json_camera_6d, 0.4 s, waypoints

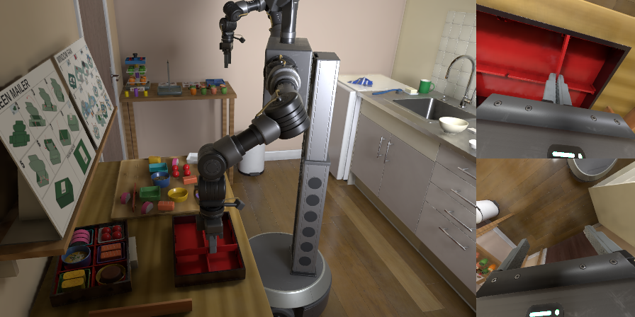R -58 -533 2039, -2 90 43, -11 43 -90, 110. L -76 266 1080, -2 90 43, 18 43 -89, 3. Base. Camera 753, 2 -90 -43
{"right": {"position": [-0.058, -0.533, 2.039], "rotation": [0.993, 0.066, -0.094, -0.114, 0.429, -0.896], "gripper": 0.110}, "left": {"position": [-0.076, 0.266, 1.080], "rotation": [0.983, -0.059, 0.175, 0.183, 0.426, -0.886], "gripper": 0.003}, "base": [0.000, 0.000, 0.000]}

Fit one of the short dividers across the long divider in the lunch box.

{"right": {"position": [-0.059, -0.533, 2.039], "rotation": [0.993, 0.066, -0.094, -0.114, 0.429, -0.896], "gripper": 0.110}, "left": {"position": [-0.076, 0.269, 1.080], "rotation": [0.983, -0.059, 0.175, 0.183, 0.427, -0.885], "gripper": 0.000}, "base": [0.000, 0.000, 0.000]}
